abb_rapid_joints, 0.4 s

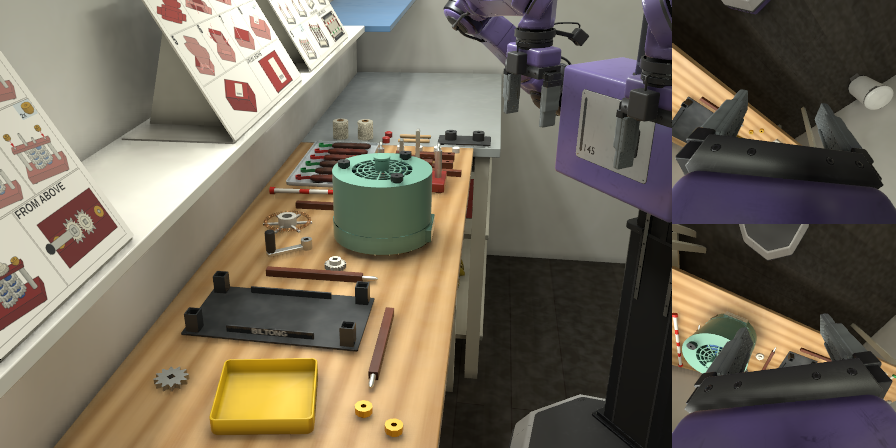R joints 133 17 89 95 91 121 -141, 358 16 331, 0 0 -100, 0 100 0, 94. L joints 156 61 52 90 60 146 145, 442 387 352, 0 0 -100, 0 100 0, 94. Torso joints 727. Base. Camera 1202 1058 704, -36 -84 -41, -91 41 -3
T_ROB_R: MoveAbsJ [132.9,17.5,88.8,95.0,90.8,120.6,-141.3], vmax, fine, tool0;
T_ROB_R: g_MoveTo 94.0;
T_ROB_L: MoveAbsJ [155.6,60.7,52.2,89.7,59.7,146.5,145.3], vmax, fine, tool0;
T_ROB_L: g_MoveTo 94.0;
Set_torso [726.9];
Set_base [0.0,0.0,0.0];

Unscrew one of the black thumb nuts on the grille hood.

T_ROB_R: MoveAbsJ [132.7,17.8,88.5,94.9,90.7,120.6,-141.7], vmax, fine, tool0;
T_ROB_L: MoveAbsJ [154.5,60.0,52.7,89.0,60.1,145.9,145.8], vmax, fine, tool0;
Set_base [13.1,-0.3,-3.2];
